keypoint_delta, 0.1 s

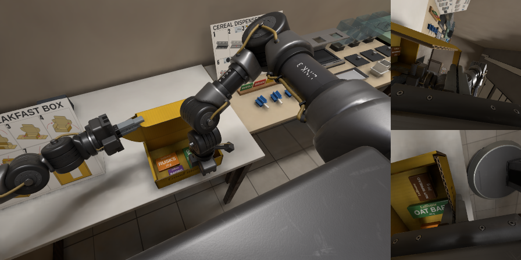R 25 641 284, 0 100 1, 39 1 -92, 3. L -163 432 340, 84 2 54, -5 -99 12, 2. Base. Camera 677, 0 81 58, 100 0 0

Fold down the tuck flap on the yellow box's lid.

R500500500501500496498500505 L500496500496467508503541491 B500500500
